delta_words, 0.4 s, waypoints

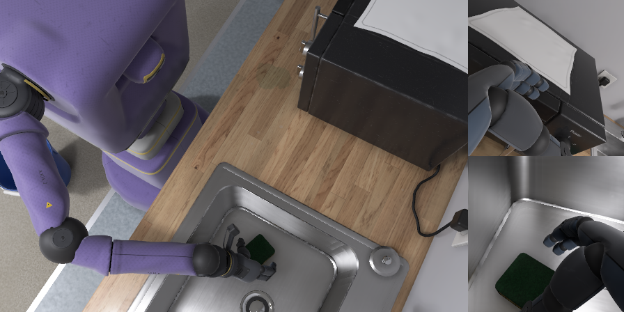R -19 1067 98, 15 89 44, 74 19 -65, 83, tips 17 -10 104, 26 91 106, 7 91 106. L 125 655 615, -11 39 -92, -97 -25 1, 83, tips 17 11 104, 26 -92 107, 7 -92 107. Camera 1878, -7 94 33, 100 7 0

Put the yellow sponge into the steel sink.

R up 90 tipaway 2 tipright 3t500499500i500500500m500500500 L tipaway 0
